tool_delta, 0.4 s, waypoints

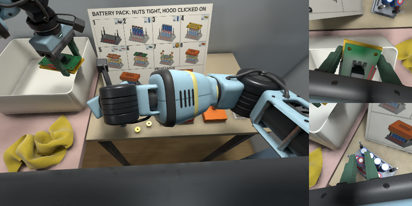R -155 382 267, -42 70 57, 80 -1 61, 17. L -277 337 367, 0 100 1, -21 1 -98, 69. Base. Head -3 58. Camera 1297, 0 84 53, 100 0 0

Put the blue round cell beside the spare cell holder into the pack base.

R487500512500500500493 L500500499500500500492 B500500500 E500499
